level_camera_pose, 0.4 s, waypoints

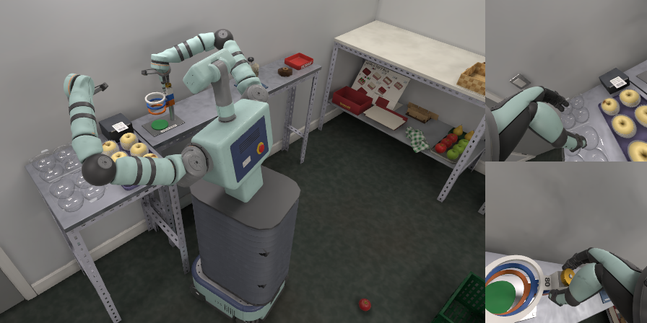R -356 886 1507, 0 100 1, -3 -1 100, 45, tips 15 14 104, 18 68 105, 5 75 106. L -551 747 1058, 9 99 14, 83 0 -55, 58, tips 12 -4 104, 18 -75 105, 3 -75 106. Base. Camera 1947, 1 67 74, 100 -1 0
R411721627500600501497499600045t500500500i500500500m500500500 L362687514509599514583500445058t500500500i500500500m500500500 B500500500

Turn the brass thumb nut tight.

R419721634500600500497500600039t499498500i499495500m498490499 L363686514509599514583500445058m500501500
